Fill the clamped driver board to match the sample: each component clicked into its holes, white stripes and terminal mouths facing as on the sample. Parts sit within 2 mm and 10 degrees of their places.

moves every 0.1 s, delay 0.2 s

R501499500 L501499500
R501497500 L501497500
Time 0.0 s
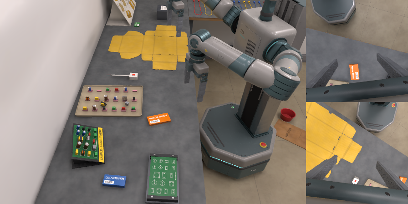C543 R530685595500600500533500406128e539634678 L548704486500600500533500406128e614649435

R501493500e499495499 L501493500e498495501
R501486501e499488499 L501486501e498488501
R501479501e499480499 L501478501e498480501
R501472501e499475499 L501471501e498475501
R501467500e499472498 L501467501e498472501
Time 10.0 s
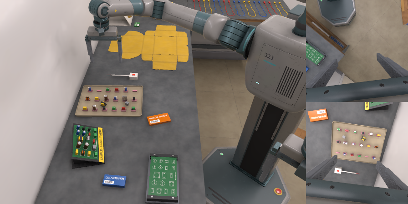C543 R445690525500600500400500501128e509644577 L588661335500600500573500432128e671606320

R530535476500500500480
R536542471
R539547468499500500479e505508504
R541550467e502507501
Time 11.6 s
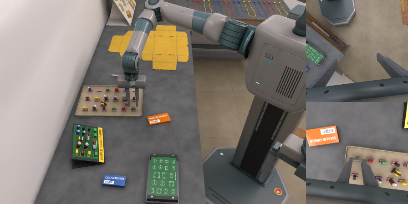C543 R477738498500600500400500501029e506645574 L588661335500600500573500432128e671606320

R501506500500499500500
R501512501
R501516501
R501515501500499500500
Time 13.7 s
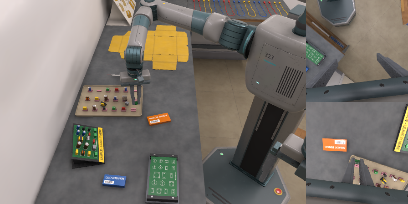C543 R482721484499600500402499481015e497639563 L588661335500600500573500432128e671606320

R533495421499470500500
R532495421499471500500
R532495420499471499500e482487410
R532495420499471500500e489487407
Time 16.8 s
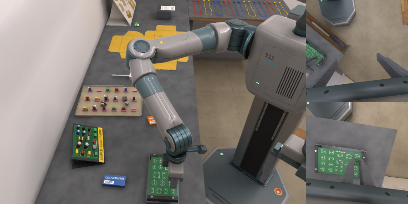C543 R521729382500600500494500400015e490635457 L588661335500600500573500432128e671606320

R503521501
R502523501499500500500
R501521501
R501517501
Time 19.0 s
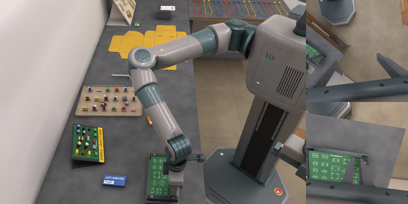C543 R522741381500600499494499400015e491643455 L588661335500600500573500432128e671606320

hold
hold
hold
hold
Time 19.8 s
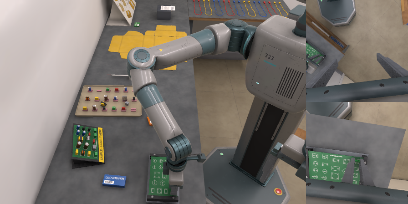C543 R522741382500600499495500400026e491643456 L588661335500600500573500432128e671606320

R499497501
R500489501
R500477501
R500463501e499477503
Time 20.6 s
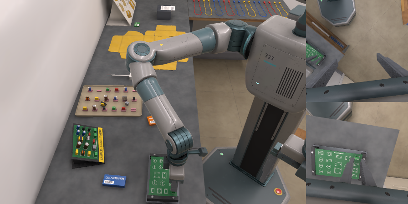C543 R522731382500600499494499400021e490636457 L588661335500600500573500432128e671606320

R461487566500524499500e479491568
R457498571501526499500
R457501573501527499500
R457502573501527500500
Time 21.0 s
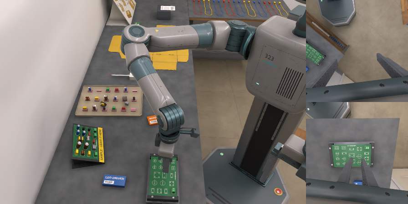C543 R515719394499600499479499402027e484629474 L588661335500600500573500432128e671606320

R457501573501527500500e494505579
R457501573500527500500e500504577
R457501573500527500500e504506578
R458502573501527500500e508509574
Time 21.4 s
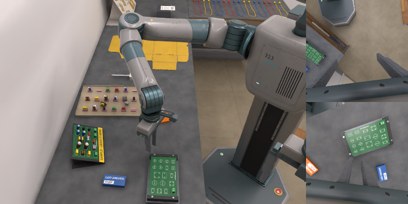C543 R499720420500600499447499415027e480630501 L588661335500600500573500432128e671606320

R457501573501527500500e512510571
R457502573501527500500e516510567
R457502573501527501500e519511564
R457502572501527501500e522511562
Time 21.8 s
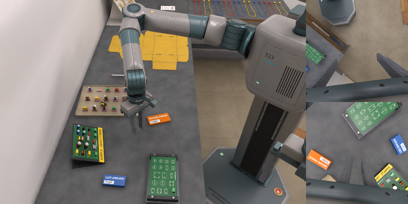C543 R486720441500600499426499432027e482632527 L588661335500600500573500432128e671606320

R458501572501526501500e523510555
R458501573501527500500
R459503571500526500500
R460509568500525500500
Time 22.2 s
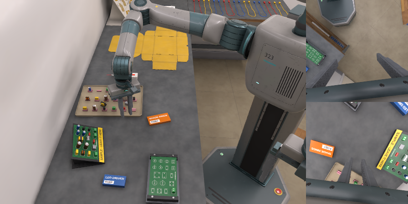C543 R471721465500600500409500458027e490636549 L588661335500600500573500432128e671606320

R465518560501522501500
R473531546501517501500
R483539531501512501500
R491538517
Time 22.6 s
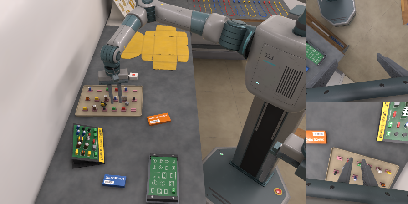C543 R456724490500600499401500489027e498640563 L588661335500600500573500432128e671606320

R497530508
R500517503
hold
R501501500
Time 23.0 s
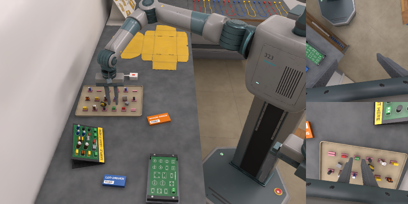C543 R451735498500600500400500500027e498642564 L588661335500600500573500432128e671606320

hold
hold
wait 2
R502498499
R502498498
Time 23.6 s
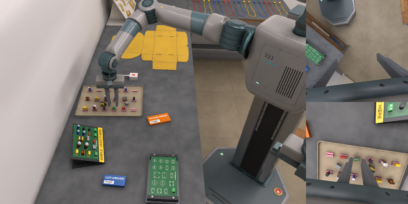C543 R451739499500600500400500500027e498642564 L588661335500600500573500432128e671606320

hold
hold
hold
R502505500
R502511501
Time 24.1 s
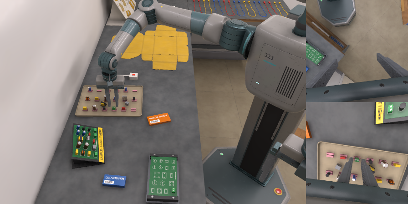C543 R451739498500600500400500500027e498642564 L588661335500600500573500432128e671606320

R502515501
R501514501
R501509500
R501504500500500500473
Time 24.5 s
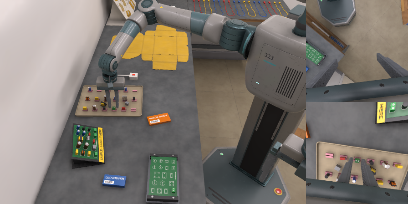C543 R452742498500600500400500500027e497643563 L588661335500600500573500432128e671606320

hold
hold
hold
R501497500
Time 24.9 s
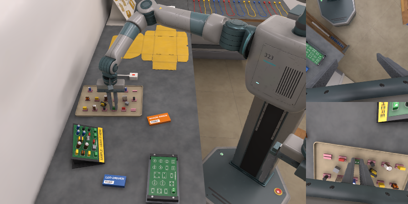C543 R452744498500600500400500500015e497643562 L588661335500600500573500432128e671606320

R501489500
R501478500
R502463499
R505452497500502500500
R514446485500508500500
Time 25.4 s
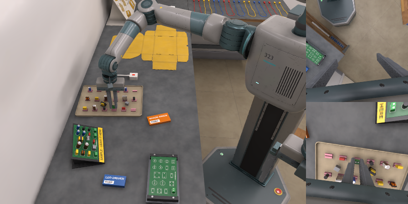C543 R451741498500600500400500500015e497643563 L588661335500600500573500432128e671606320

R525450472500515499500
R536464456500523499500e488488483 Le498500500
R544479446500528499500
R549490441500531500500
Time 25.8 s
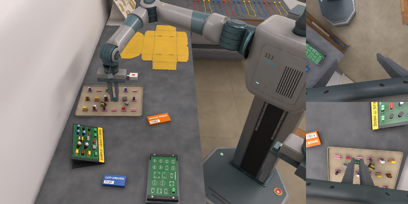C543 R455726494499600499400499507015e499641566 L588661335500600500573500432128e671606320

R551495439500532500500
R552497439500532499500
R551498439499532499500e476487447
R551498439499532499500
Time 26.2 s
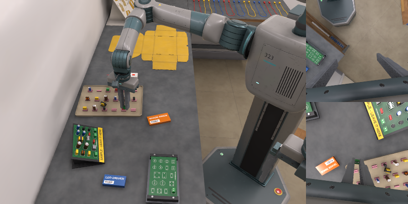C543 R469721476499600500408499539015e493637556 L588661335500600500573500432128e671606320

R551498439499532500500
R552497438500532500500
R552498439500532500500
R551497438499533499500e487491424
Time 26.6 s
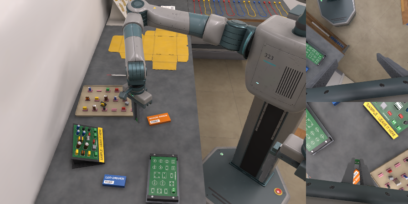C543 R487721453499600500431499572015e486633539 L588661335500600500573500432128e671606320

R551498439499533499500
R551497439499533499500
R551499440499532500500
R547505444499530500500e505501422
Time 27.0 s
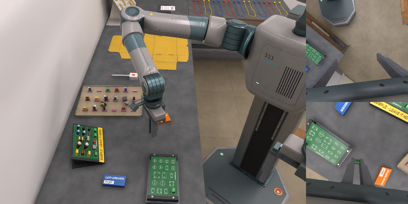C543 R504720433500600500462500592015e481630514 L588661335500600500573500432128e671606320

R542513450499527500500e508504429
R533523461499521500500e508512443
R524532472499515500500
R515536484499509500500
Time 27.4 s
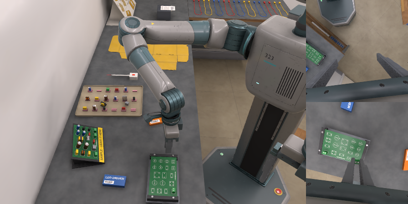C543 R519722414500600500494499600015e481630489 L588661335500600500573500432128e671606320

R508535492499505500500
R504530497
R501523500
R501514500
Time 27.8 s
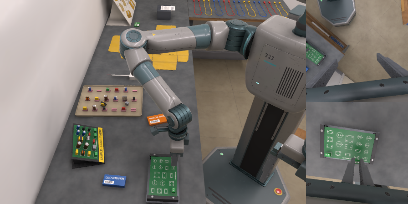C543 R524734408500600500505500600015e483637477 L588661335500600500573500432128e671606320

hold
R501501501500500500500
hold
hold
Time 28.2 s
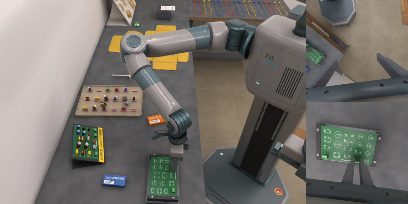C543 R524739408500600500506500600015e483641476 L588661335500600500573500432128e671606320

R500499501
hold
hold
R499500501
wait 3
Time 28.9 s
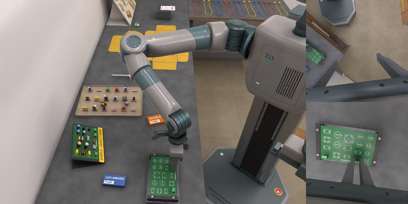C543 R524739408500600500506500600015e483641476 L588661335500600500573500432128e671606320

hold
hold
R500501501500499499500
R500502501
R500504501
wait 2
